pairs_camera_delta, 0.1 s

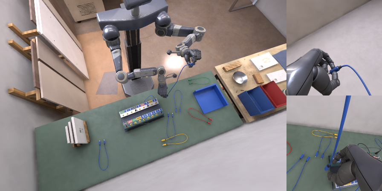R 198 -10 1129, 31 35 88, -13 94 -33, 14, tips 15 26 124, 15 67 125, 7 44 74, -10 40 66, -21 39 60. L 286 -169 738, 14 93 -34, -8 36 93, 0, tips 18 -35 106, 19 -56 107, 6 -45 63, -10 -43 56, -22 -42 50. Base. Camera 2131, 1 -35 -94

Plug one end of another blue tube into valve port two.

R: position x=+10 y=+1 z=-2 rotation rx=-0.2 ry=+0.0 rz=+0.0 grip=-1 thumb thumb_x=+1 thumb_y=+0 thumb_z=+0 index index_x=+0 index_y=-1 index_z=+0 middle middle_x=+0 middle_y=+0 middle_z=-1 ring ring_x=+0 ring_y=+0 ring_z=+0 little little_x=+0 little_y=+0 little_z=+0 | L: position x=+0 y=-1 z=+0 grip=-1 thumb thumb_x=+3 thumb_y=-15 thumb_z=-7 index index_x=+3 index_y=+15 index_z=-10 middle middle_x=+0 middle_y=+0 middle_z=+0 ring ring_x=+0 ring_y=+1 ring_z=+0 little little_x=+1 little_y=+0 little_z=+0 | base forward=+0 left=+0 turn_left=+0.0
